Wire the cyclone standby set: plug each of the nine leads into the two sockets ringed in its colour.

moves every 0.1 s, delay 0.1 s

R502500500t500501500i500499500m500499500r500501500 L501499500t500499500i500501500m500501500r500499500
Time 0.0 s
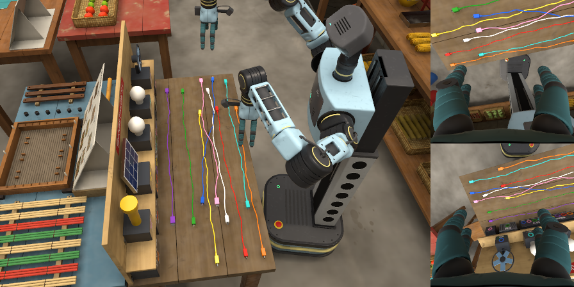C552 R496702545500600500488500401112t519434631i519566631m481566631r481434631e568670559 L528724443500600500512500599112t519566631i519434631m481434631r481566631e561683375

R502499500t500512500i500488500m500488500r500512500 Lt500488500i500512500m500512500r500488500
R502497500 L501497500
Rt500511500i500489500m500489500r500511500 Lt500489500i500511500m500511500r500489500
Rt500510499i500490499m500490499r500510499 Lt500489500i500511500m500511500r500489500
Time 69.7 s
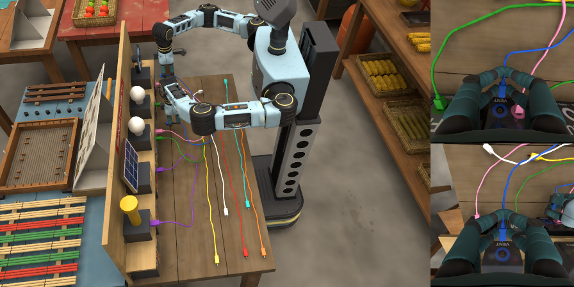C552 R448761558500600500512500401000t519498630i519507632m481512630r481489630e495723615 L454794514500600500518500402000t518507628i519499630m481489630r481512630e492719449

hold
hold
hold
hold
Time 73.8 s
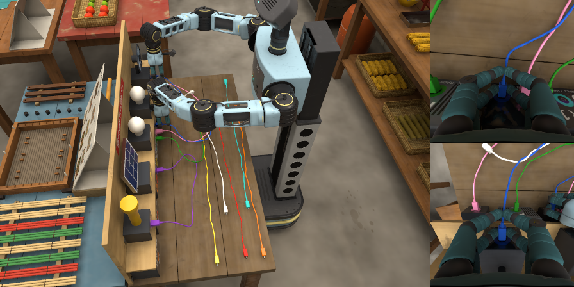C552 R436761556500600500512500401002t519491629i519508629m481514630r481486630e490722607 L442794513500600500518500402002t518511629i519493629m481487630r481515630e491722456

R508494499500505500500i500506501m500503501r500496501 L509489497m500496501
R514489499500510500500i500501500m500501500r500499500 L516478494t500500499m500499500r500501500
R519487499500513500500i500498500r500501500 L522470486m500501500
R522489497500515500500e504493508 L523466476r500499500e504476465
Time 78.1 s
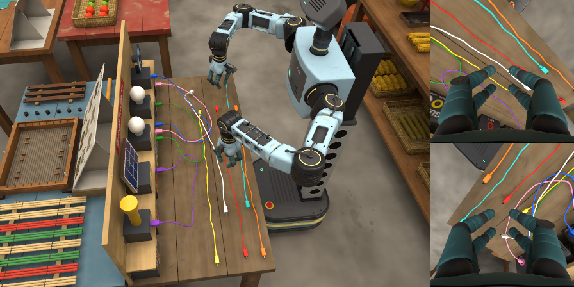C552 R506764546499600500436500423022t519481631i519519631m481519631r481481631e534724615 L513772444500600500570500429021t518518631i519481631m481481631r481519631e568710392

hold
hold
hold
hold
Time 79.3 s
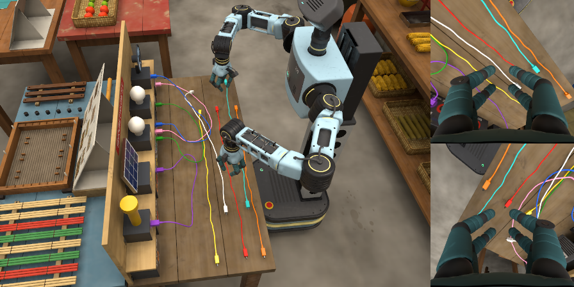C552 R510767544500600501426500433022t519481631i519519631m481519631r481481631e534725615 L516774433500600500578500437021t518518631i519481631m481481631r481519631e578712388

R519513495499516500500 L526506441499478500500
R519514495499516500500 L526505441499478500500
R519515495500516500500 L527504441499478500500
R518515495500515500500 L527503441499478500500
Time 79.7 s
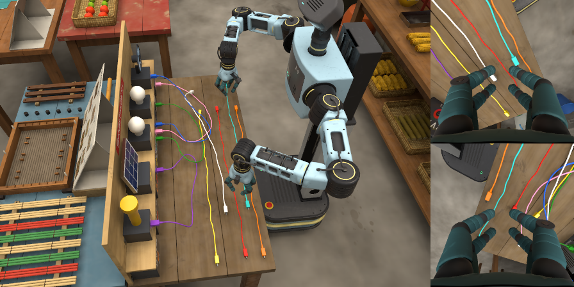C552 R516772542500600500414500448022t519481631i519519631m481519631r481481631e535728615 L524777413500600501591500459021t518518631i519481631m481481631r481519631e596716385

R517516495500515500500 L527502441499478500500e536509506
R517516495499515500500 L527502441499478499500
R516517496499516500500 L527506442499478499500
R515517496500516500500 L526511444499479499500
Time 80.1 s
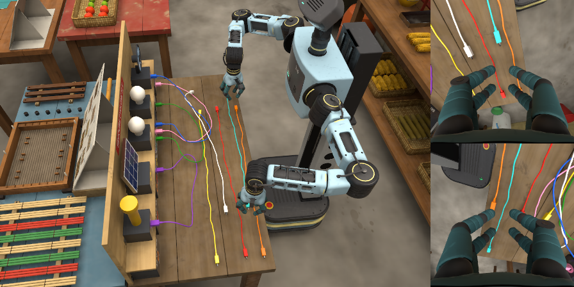C552 R522778540499600500406500465022t519481631i519519631m481519631r481481631e535731614 L533778392500600501599500484021t518518631i519481631m481481631r481519631e609719387

R513518496500516499500 L523516450499481500500
R511519497500515500500 L518519458499484500500
R509519498499514500500 L513521470499490500500
R506517500499512500500 L508520481
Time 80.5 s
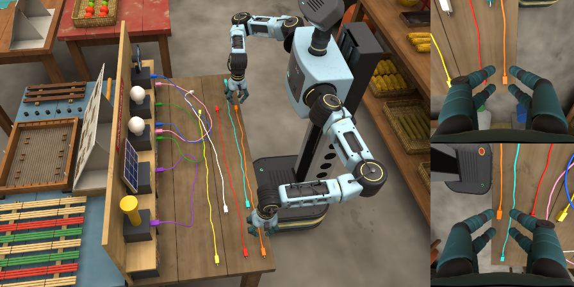C552 R526784538500600500401500483022t519481631i519519631m481519631r481481631e536735613 L540783374500600501600500507021t518518631i519481631m481481631r481519631e615720388

L505514491
R501505501
R501501501
hold
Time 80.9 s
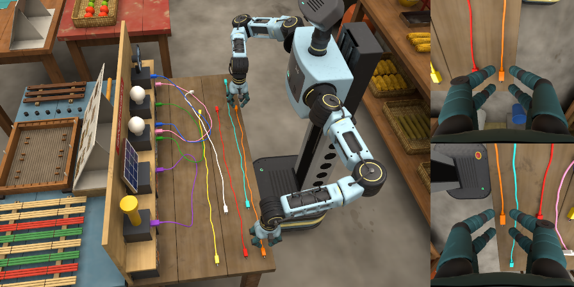C552 R528788538500600500400500494022t519481631i519519631m481519631r481481631e537737614 L542789369500600500599500511021t518518631i519481631m481481631r481519631e615719388

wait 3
R500500501 L500499501
hold
L500499502
hold
hold
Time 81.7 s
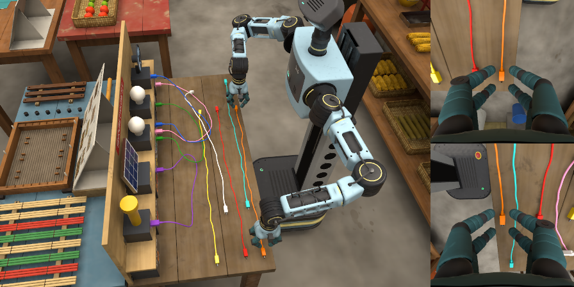C552 R528789538500600500400500494022t519481631i519519631m481519631r481481631e537737614 L542789369500600500599500511021t518518631i519481631m481481631r481519631e615719388

hold
R500513501 L500512501500501501500
R500525501501499500500 L500525501500502501500e495503499
R501533501e503509499 L500533501
R501530501t500505500i500495500m500495500r500505500 L500530501t500495500i500505500m500505500r500495500
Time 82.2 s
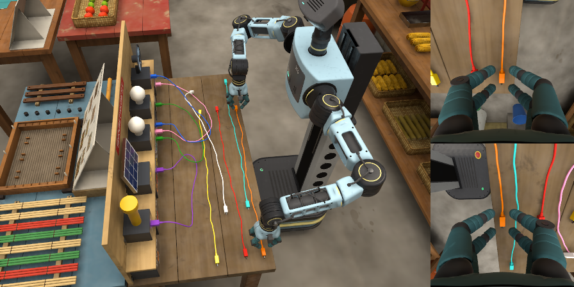C552 R527792538500600500400500493022t519481631i519519631m481519631r481481631e537739613 L542792369500600500599500510021t518518631i519481631m481481631r481519631e614719388

R501523501500499501500 L501522501
R501516502t500505500i500495500m500495500r500505500 L501515501t500495500i500506500m500506500r500495500
R501509501t500505500i500495500m500495500r500505500 L501507501t500495500i500506500m500506500r500495500
Rt500505500i500495500m500495500r500505500 L501503501t500495500i500505500m500506500r500495500
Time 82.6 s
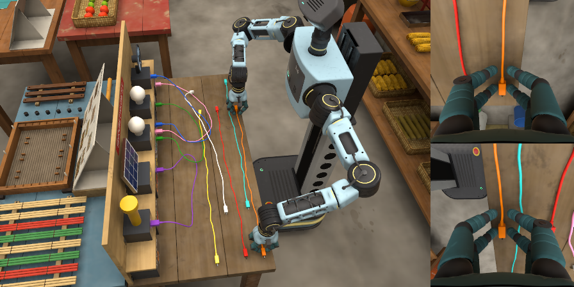C552 R527801538500600501400500492014t519486631i519515631m481515631r481485631e538741613 L542801369500600500600500509012t518514631i519485631m481485631r481515631e612720387

Rt500505500i500495500m500499500r500501500 Lt500495500i500506500m500501500r500499500
Rt500505500i500495500r500499500 L501500501t500495500i500506500r500500499
Rt500505500i500495500m500500499 Lt500495500i500506500m500500499r500500499
Rt500505500i500495500 Lt500493497i500511495m500514495r500487495
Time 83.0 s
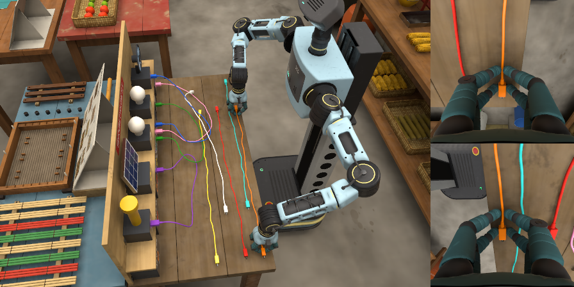C552 R527802538500600501400500492003t519491631i519510631m481514632r481486632e538741613 L542802369499600500600501509001t518508631i519491631m481486632r481514632e612719387

Rt500505500i500495500 Lt500480488i500530480m500534480r500466481
Rt500506500i500494500 Lt500469477i500543461m500547462r500453463
Rt500507499i500493499 Lt500466473i500545454m500548455r500451456
Rt500510496i500487494m500490497r500512496 Lt500467474i500544456m500548456
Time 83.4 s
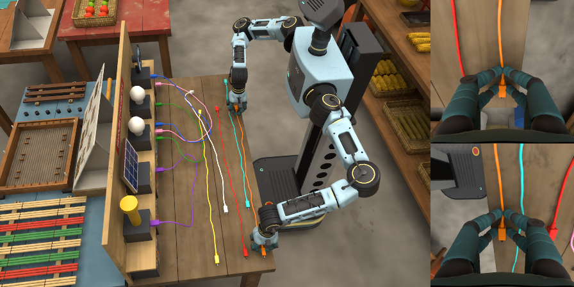C552 R528802538500600501400500492000t519493633i519509633m481514631r481485632e538741613 L542802369499600500600501509000t518507631i519494631m481489631r481512631e611719387

Rt500524485i500466477m500469483r500532482
Rt499535473i500453457m500456465r500546464
Rt499537469i500450449m500453458r500547457
Ri500451450
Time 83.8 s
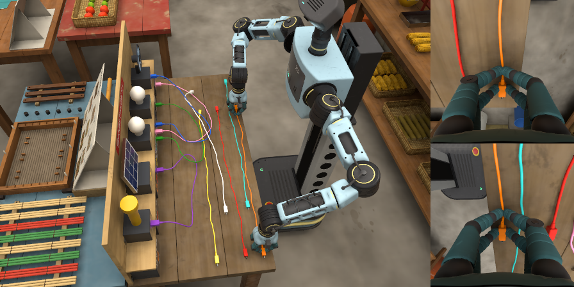C552 R527802538500600501400500492000t519495632i519508633m481512631r481488631e538741613 L542802369500600500600500509000t518505630i519495630m481489631r481512631e611719387

Rt500533472i500452451 Lt501469476
hold
R501497501500498500500 L500497501500502500500
R500487499500492500500 L499486503500508500500
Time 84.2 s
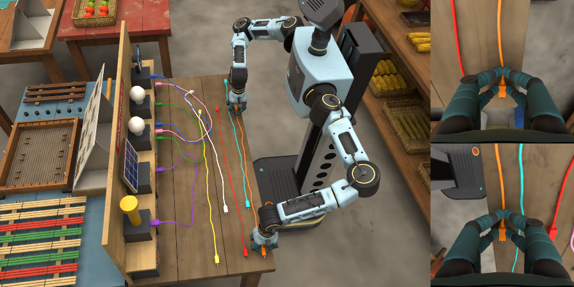C552 R527802538500600501400500492000t519498630i519507632m481511630r481489631e538741613 L542802369500600500600500509000t518505629i519495630m481489631r481512631e612719387

R498476496500485500500 L498474506500515500500
R496469491500479500500 L495466511500520500500
R494467486500477500500 L492464517500522500500t500471477
R492469482500476500500 L489466522500523500500e499502500
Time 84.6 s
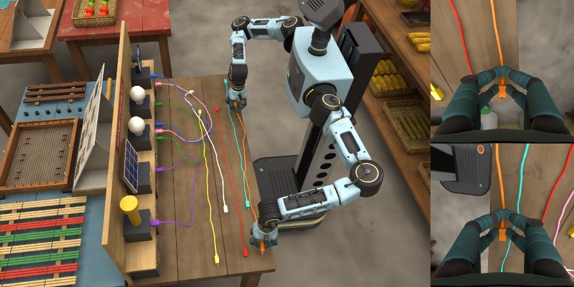C552 R527794536499600501403500475000t519498630i519507632m481511630r481489631e536739612 L541794372499600500600501492000t519504629i519495630m481489631r481512631e613719388

R491471478500476500500 L487469526500524500500
R490474475500476500500 L485474529500524500500
R489477473500476500500 L484477532501523500500
R488481471500476500500 L484482534501523500500
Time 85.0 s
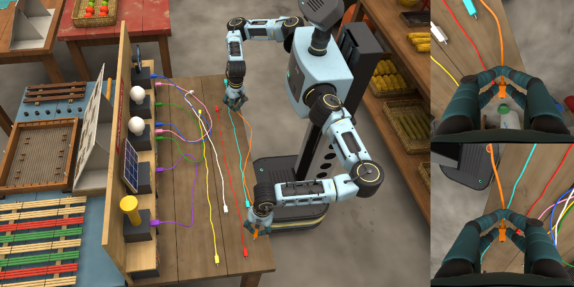C552 R523785528499600501414500448000t519498630i519507632m481511630r481489631e530736605 L536784380499600500593500464000t519504629i519495630m481489631r481512631e613720388

R488485470500477500500 L483485534501523500500
R489490471499479500500e487492470 L484491532500521500500
R491494474499482500500e490494475 L487496527500517500500
R494498484499488500500e494495484 L492499518500510500500
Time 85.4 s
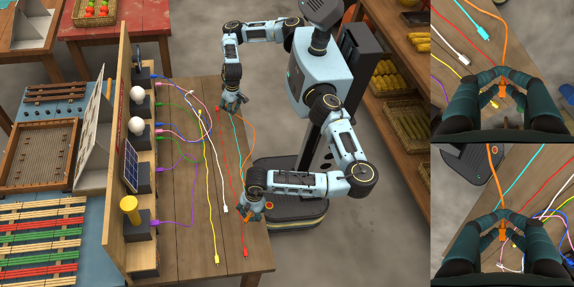C552 R518780517500600501431501427000t519498630i519507632m481511630r481489631e524733594 L530779391500600500581500441000t519504629i519495630m481489631r481512631e608718386

R498499493
hold
hold
hold
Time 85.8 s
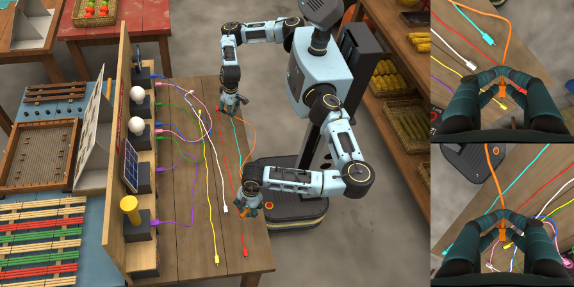C552 R517780514500600500437500422000t519498630i519507632m481511630r481489631e523732590 L529779394500600500577500436000t519504629i519495630m481489631r481512631e605718386

hold
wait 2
B501501500
B504506500
B511515500
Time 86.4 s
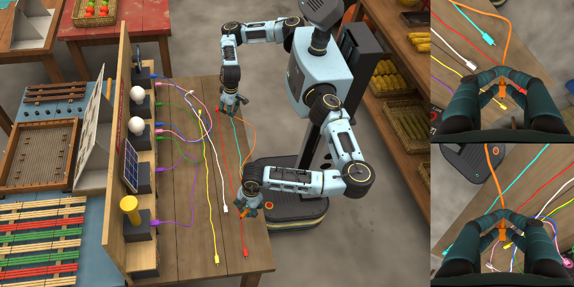C552 R517780514500600500437500422000t519498630i519507632m481511630r481489631e523732590 L529779394500600500577501437000t519504629i519495630m481489631r481512631e605718386

R500500499 B518526500
B525536500
B531545501
B535551501
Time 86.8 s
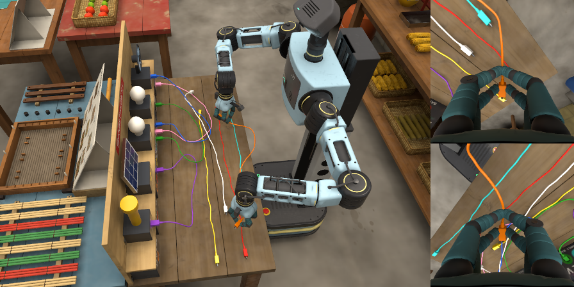C552 R510780503500600500437500422000t519498630i519507632m481511630r481489631e517732580 L522779383500600500577500437000t519504629i519495630m481489631r481512631e599718376

B538554501
B539555500
B539555500
B536552500
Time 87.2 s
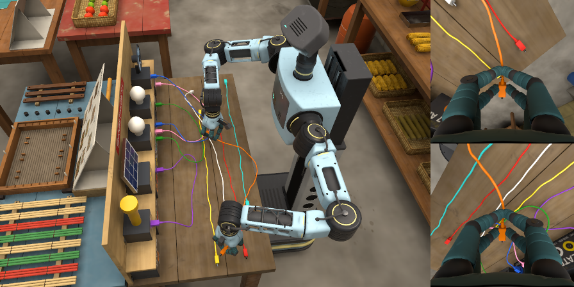C552 R496780478500600500437500422000t519498630i519507632m481511630r481489631e503732557 L508780358500600501577501437000t519504629i519495630m481489631r481512631e586718353

B533547501
B528540501
B522532500
B515522500
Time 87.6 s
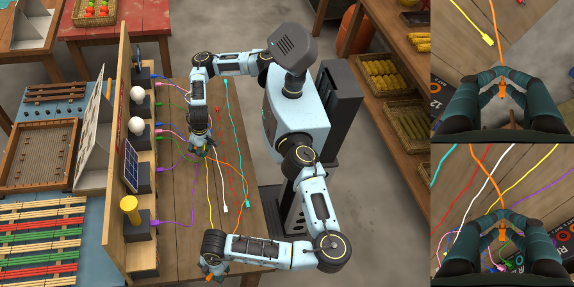C552 R485780458500600500437500422000t519498630i519507632m481511630r481489631e491732537 L497780338500600501578501437000t519504629i519495630m481489631r481512631e575718333

B508511500
hold
hold
hold
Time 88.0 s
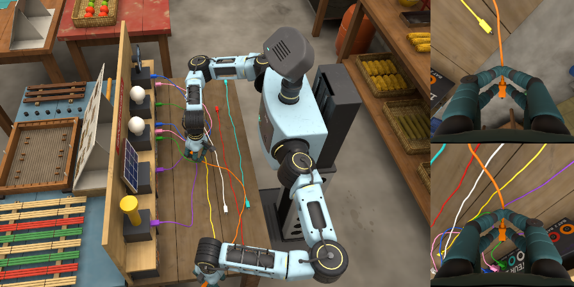C552 R483780454500600500437500422000t519498630i519507632m481511630r481489631e488732531 L495779334500600500578501437000t519504629i519495630m481489631r481512631e571718326

hold
hold
hold
hold
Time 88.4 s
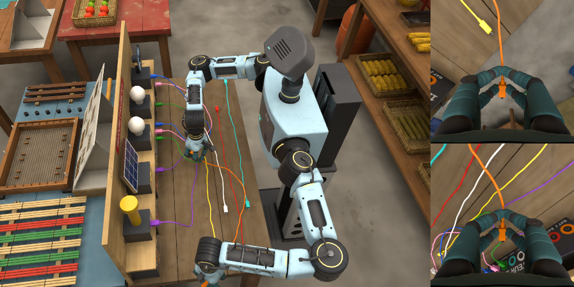C552 R482780454500600500437500422000t519498630i519507632m481511630r481489631e488732530 L494780334500600501578501437000t519504629i519495630m481489631r481512631e571718326

hold
hold
hold
R496505491500493500500 L494504510500507500500
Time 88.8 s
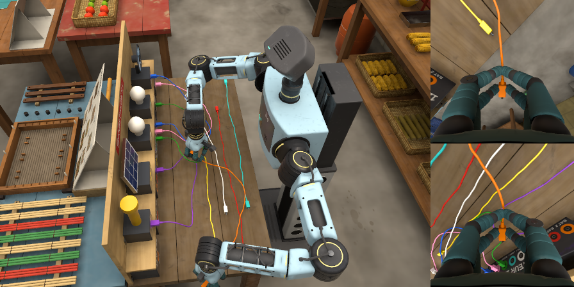C552 R483780454500600500437500422000t519498630i519507632m481511630r481489631e488732530 L495779335500600500578501437000t519504629i519495630m481489631r481512631e571718326

R492510482500485500500 L488509520500514500500
R488514474500479500500 L482513529500520500500
R486515472500477500500 L480515532500522500500
R486516472499477501500 L479515534500523501500
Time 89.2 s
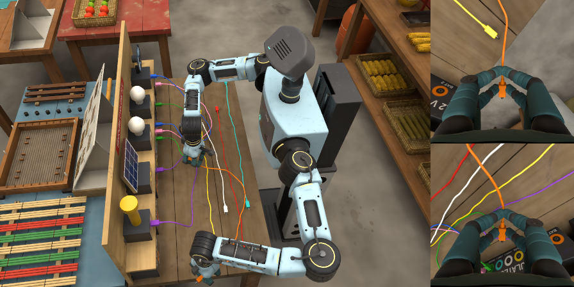C552 R479783448500600501451501413000t519498630i519507632m481511630r481489631e487732525 L490783341500600500567500425000t519504629i519495630m481489631r481512631e566717326

R486516472499476501500 L479514534501524501500
R485516473499476501500 L478514533501524501500
R483515474499476500500 L477514532501524501500
R480514475499477500500 L474514529500523501500
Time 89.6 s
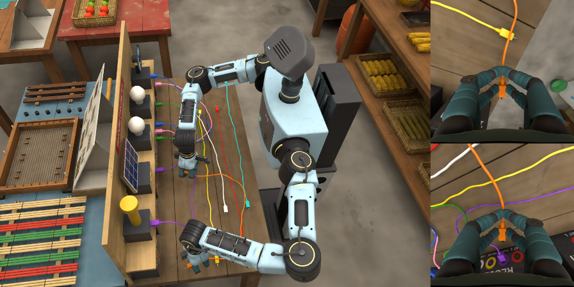C552 R474789438500600501477501403000t519498630i519507632m481511630r481489631e486733515 L483788352500600501543501410000t519504629i519495630m481489631r481512631e555716326

R478514478499477501500 L472514526500523501500
R476512483499479501500 L472511518500520500500
R477509488499481501500 L475509512500517500500e468498509
R484504494499487501500 L483504506500511501500
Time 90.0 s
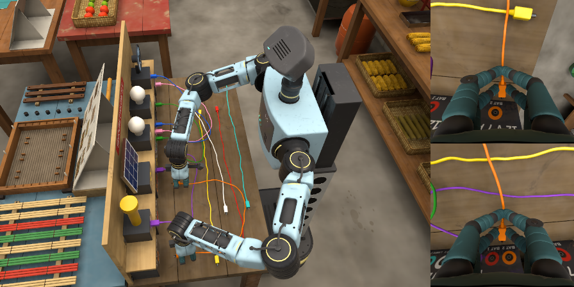C552 R466794431501600500503500400000t519498630i519507632m481511630r481489631e486734506 L473793360500600501518501402000t519504629i519495630m481489631r481512631e542717329

R492501498 L492501503
hold
hold
hold
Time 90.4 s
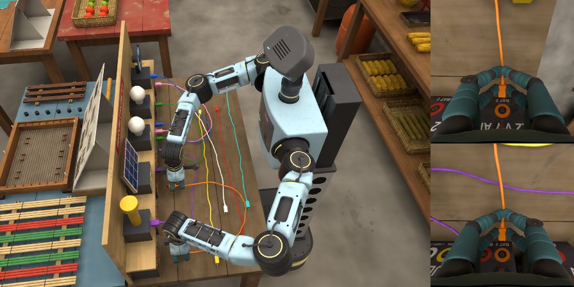C552 R463794430500600500512500401000t519498630i519507632m481511630r481489631e486733503 L470794361500600501511501401000t519504629i519495630m481489631r481512631e537716330

hold
R491500500 L491500499
R483501499 L483500498501500500500
R479500498500499500500 L478500497
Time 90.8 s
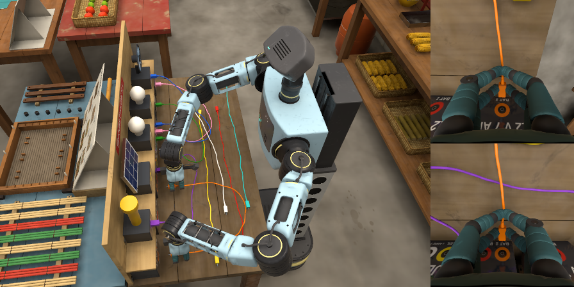C552 R461794430500600500512500401000t519498630i519507632m481511630r481489631e486733503 L468794361499600501511501401000t519504629i519495630m481489631r481512631e537716331

R481500498 L481500498
R486499499 L486500499
R490499500500500501500 L490499500
R491499500 L491499500
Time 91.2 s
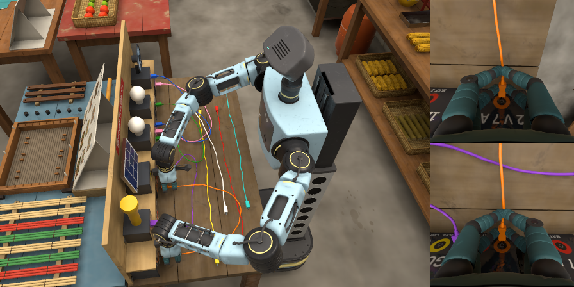C552 R455795429500600500513500401000t519498630i519507632m481511630r481489631e487733499 L462794360500600502511502401000t519504629i519495630m481489631r481512631e531716333

R491499500 L491499500
R489499500 L489499500
R488500500 L488499499
R488500500 L488499499
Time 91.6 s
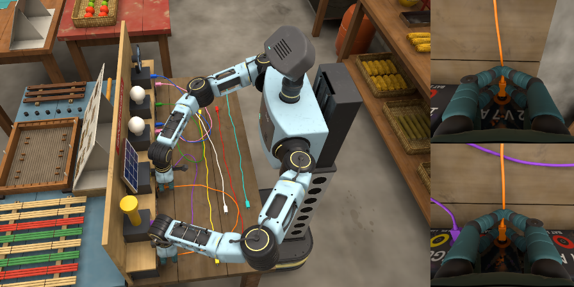C552 R452794429500600500513500401000t519498630i519507632m481511630r481488631e487732497 L459794360500600502511502401000t519504629i519495630m481489631r481512631e529717334

L490500499
R499501501500500500500 L499501500500500500500
hold
Rt499533473 Li500542457
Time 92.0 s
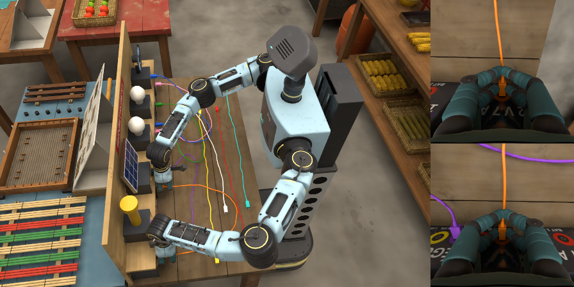C552 R451794429500600500513500401000t519498630i519507632m481511630r481489631e488732495 L458794360500600502511502401000t519504629i519495630m481489631r481512631e527717336

L498501501t500472478i500541457
R498501501 L498501501t500473478
Lt500475478i500539459m500547457r500453458
L494502500t500479484i500534469m500542467r500458468
L490503500499499500500t500484489i500527478m500536476r500463476
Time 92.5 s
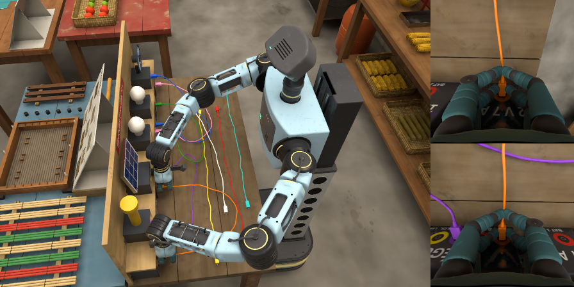C552 R451794429500600500513500401000t519498630i519507632m481511630r481489631e487732495 L458794360500600502511502401000t519505628i519496629m481489631r481512631e527717335

L488503500t500490493i500518486m500529483r500471484
Lt500496497i500510493m500521490r500479490
Lt500502501i500500499m500512496r500488496
Lt500505502i500495502m500507498r500493498
